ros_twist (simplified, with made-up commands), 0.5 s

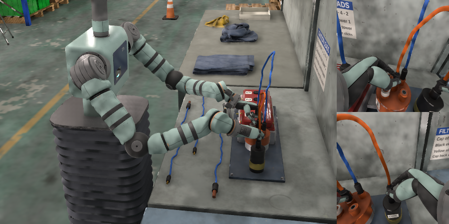R 638 -140 963, 33 69 -64, 91 -42 1, 0, tips 13 34 103, 13 55 105, 5 37 53. L 640 -20 960, 38 -72 -58, -90 -43 -4, 2, tips 15 -31 104, 13 -52 105, 6 -38 53. Base. Camera 575 -1479 1729, -18 88 -45, 98 18 -4

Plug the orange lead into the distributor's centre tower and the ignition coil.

right_twist: {linear: {x: -0.001, y: -0.001, z: 0.005}, angular: {x: 0.00, y: -0.01, z: 0.00}}
right_gripper: {position: 0.000}
right_thumb: {thumb_x: -0.011, thumb_y: -0.070, thumb_z: 0.044}
right_index: {index_x: -0.017, index_y: 0.082, index_z: 0.050}
right_middle: {middle_x: 0.000, middle_y: 0.000, middle_z: 0.000}
left_twist: {linear: {x: -0.002, y: -0.001, z: 0.001}, angular: {x: 0.00, y: 0.00, z: 0.00}}
left_gripper: {position: 0.000}
left_thumb: {thumb_x: -0.008, thumb_y: 0.065, thumb_z: 0.034}
left_index: {index_x: -0.011, index_y: -0.063, index_z: 0.032}
left_middle: {middle_x: 0.000, middle_y: 0.000, middle_z: 0.000}
cmd_vel: {linear: {x: 0.000, y: 0.000}, angular: {z: 0.000}}
